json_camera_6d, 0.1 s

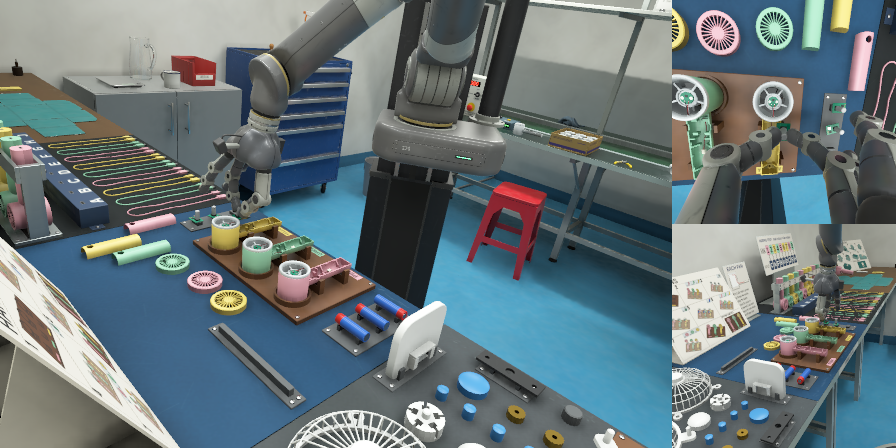R -199 -39 1009, -32 85 42, -67 -51 53, 4, tips 0 -15 175, 30 95 177, 0 12 177, -30 96 176. Base. Camera 502, 12 -90 -42
{"arm": {"position": [-0.199, -0.039, 1.009], "rotation": [-0.669, 0.111, -0.735, -0.672, -0.512, 0.534], "gripper": 0.004, "thumb": [0.000, -0.015, 0.175], "index": [0.030, 0.095, 0.177], "middle": [0.000, 0.012, 0.177], "ring": [-0.030, 0.096, 0.176]}, "base": [0.000, 0.000, 0.000]}

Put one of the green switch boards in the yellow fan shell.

{"arm": {"position": [-0.190, -0.024, 1.007], "rotation": [-0.654, 0.078, -0.752, -0.652, -0.562, 0.508], "gripper": 0.000, "thumb": [0.000, -0.003, 0.170], "index": [0.030, 0.095, 0.177], "middle": [0.000, -0.008, 0.168], "ring": [-0.030, 0.096, 0.176]}, "base": [0.000, 0.000, 0.000]}
